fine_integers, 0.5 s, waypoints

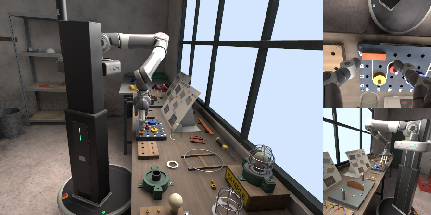R -55 -357 82, 2 1 -100, 88 48 2, 70, tips 0 -48 176, 30 124 158, 0 46 178, -30 124 158. Base. Camera -964 -795 531, 89 32 -32, 35 -93 6
-5459,-35675,8215,15977,26866,301,7035,0,-4802,17573,3034,12353,15777,0,4563,17797,-3034,12350,15814,0,0,0

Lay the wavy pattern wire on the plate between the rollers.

-3472,-34885,10978,16024,26853,289,7106,0,-4843,17576,3034,12392,15747,0,4603,17801,-3034,12493,15675,84,0,-1
